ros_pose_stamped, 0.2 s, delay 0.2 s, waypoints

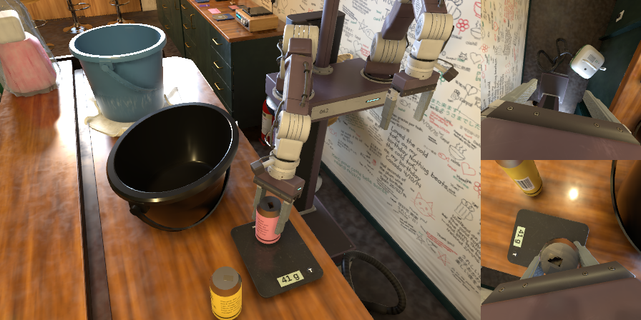R 502 -490 1048, 12 -23 -96, -89 -46 0, 61. L 406 -32 1186, 0 0 -100, 0 -100 0, 110. Camera 1029 -774 1734, -72 29 -63, 37 93 0
right_pose: {position: {x: 0.5023, y: -0.4898, z: 1.0482}, orientation: {x: 0.846, y: -0.517, z: 0.114, w: 0.069}}
right_gripper: {position: 0.0611}
left_pose: {position: {x: 0.4065, y: -0.0321, z: 1.1858}, orientation: {x: -1.000, y: 0.000, z: 0.001, w: 0.001}}
left_gripper: {position: 0.1100}

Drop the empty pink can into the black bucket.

right_pose: {position: {x: 0.4955, y: -0.4942, z: 1.1096}, orientation: {x: 0.845, y: -0.519, z: 0.108, w: 0.068}}
right_gripper: {position: 0.0560}
left_pose: {position: {x: 0.4068, y: -0.0326, z: 1.1856}, orientation: {x: -1.000, y: 0.000, z: 0.000, w: 0.000}}
